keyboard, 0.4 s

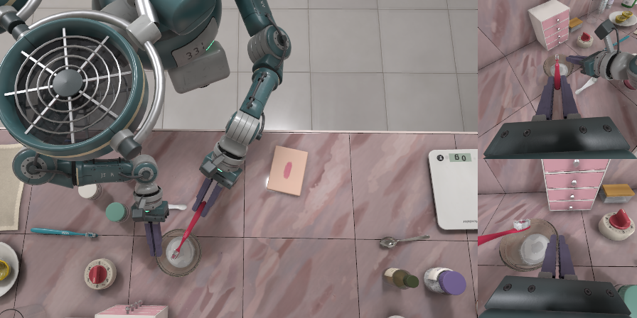R -228 964 -13, 3 57 -82, -99 12 5, 4. L -101 850 84, -43 63 -65, -84 0 55, 13. Camera 1012, -2 97 23, 100 2 0

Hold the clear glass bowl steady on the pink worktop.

R> x4 L> a2 f35 w1 i2 l1 x5
